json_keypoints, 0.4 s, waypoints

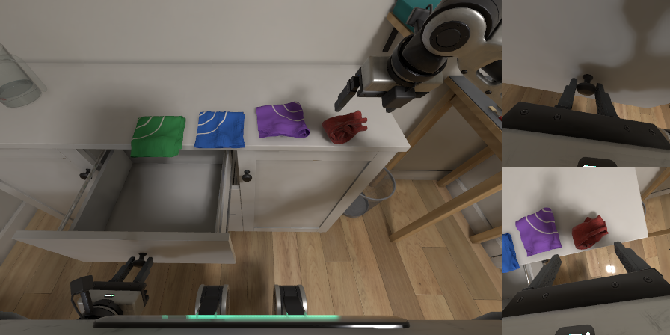R 476 -242 935, 43 -1 -91, -2 -100 0, 100. L 219 276 660, 82 -2 -57, -2 -100 0, 34. Base. Head 0 54. Camera 113 0 1216, 58 0 -81, 0 -100 0
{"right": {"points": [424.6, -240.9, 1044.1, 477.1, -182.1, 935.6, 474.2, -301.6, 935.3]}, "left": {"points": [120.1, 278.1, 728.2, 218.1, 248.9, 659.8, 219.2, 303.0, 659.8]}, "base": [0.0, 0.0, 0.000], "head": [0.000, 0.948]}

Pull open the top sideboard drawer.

{"right": {"points": [424.5, -240.8, 1044.2, 476.9, -182.0, 935.8, 474.0, -301.5, 935.4]}, "left": {"points": [118.9, 279.1, 728.2, 216.7, 238.8, 659.8, 218.3, 315.0, 659.8]}, "base": [-0.1, 0.0, 0.000]}
